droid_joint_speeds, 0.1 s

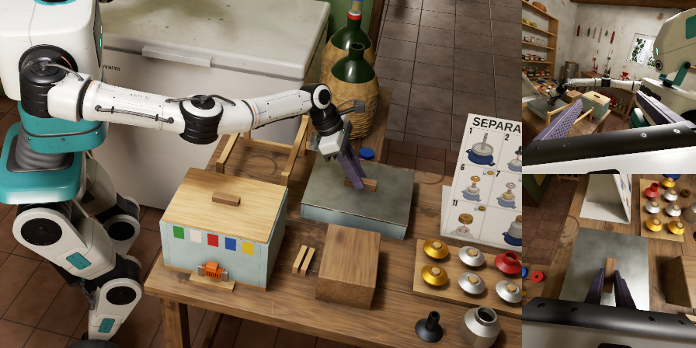R joints 80 17 -90 43 -123 64 62, 744 -254 852, 47 -23 -85, -44 -90 0, 22. L joints 28 62 6 103 -30 86 -27, 360 232 1215, -5 -100 -7, -92 1 40, 128. Torso joints 345. Base. Camera 278 -1282 1822, 15 74 -66, 98 -17 3

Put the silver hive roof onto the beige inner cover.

[0.11, 0.08, 0.02, 0.17, 0.02, 0.14, 0.02, 1.00, -0.03, 0.01, 0.04, 0.02, 0.01, 0.00, 0.00, 0.00, 0.000, 0.000, 0.000, 0.00]
